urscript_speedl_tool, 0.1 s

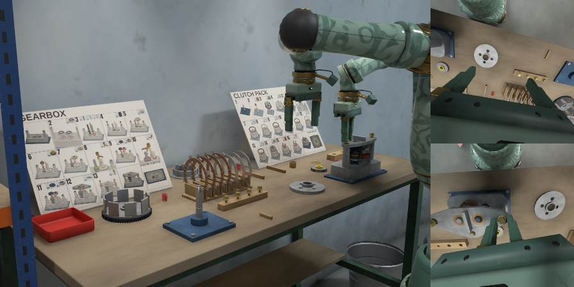R 431 323 1530, 1 100 -1, -62 -1 -78, 22. L 251 248 1361, -1 100 0, -74 0 -67, 110. Base. Camera 466, 0 22 98, 100 0 0

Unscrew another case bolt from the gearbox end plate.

speedl(in_tool([0.003, 0.001, -0.001, 0.01, 0.01, 2.01]), a=5) # right
rq_move(204) # right
speedl(in_tool([0.000, 0.000, 0.000, 0.00, 0.00, 0.00]), a=5) # left
rq_move(0) # left
set_base([0.000, 0.000, 0.00])
